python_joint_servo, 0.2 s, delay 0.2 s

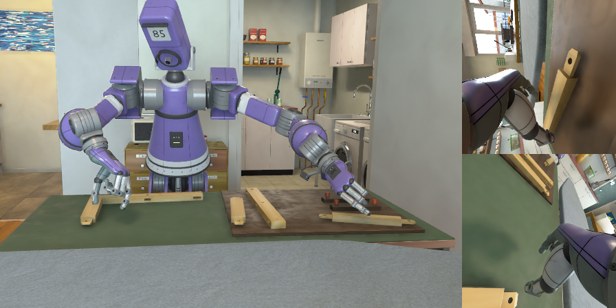R joints 89 24 -42 63 65 -75 -56, 671 -145 926, 24 -17 -96, 31 95 -10, 42, tips 15 8 124, 15 86 125, 6 43 74, -10 40 66. L joints 90 50 -66 56 26 -39 -4, 694 529 914, 22 74 -64, -96 29 1, 50, tips 15 -2 124, 15 -92 125, 7 -43 74, -10 -40 66. Torso joints 422. Base. Camera 1775 82 1243, -98 8 -17, 8 100 1
right.servo_j([1.551, 0.411, -0.733, 1.094, 1.134, -1.304, -0.975])
right.gripper.move(0.042)
right.move_thumb(0.015, 0.008, 0.124)
right.move_index(0.015, 0.086, 0.125)
right.move_middle(0.006, 0.043, 0.074)
right.move_ring(-0.010, 0.040, 0.066)
left.servo_j([1.567, 0.875, -1.155, 0.986, 0.459, -0.676, -0.075])
left.gripper.move(0.050)
left.move_thumb(0.015, -0.002, 0.124)
left.move_index(0.015, -0.092, 0.125)
left.move_middle(0.007, -0.043, 0.074)
left.move_ring(-0.010, -0.040, 0.066)
torso.move(0.422)
base.move(0.000, 0.000, 0.000)

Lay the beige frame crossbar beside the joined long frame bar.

right.servo_j([1.551, 0.411, -0.733, 1.093, 1.134, -1.304, -0.976])
right.gripper.move(0.041)
right.move_middle(0.006, 0.044, 0.074)
right.move_ring(-0.010, 0.041, 0.066)
left.servo_j([1.562, 0.852, -1.150, 0.951, 0.416, -0.669, -0.043])
left.gripper.move(0.051)
left.move_index(0.014, -0.092, 0.125)
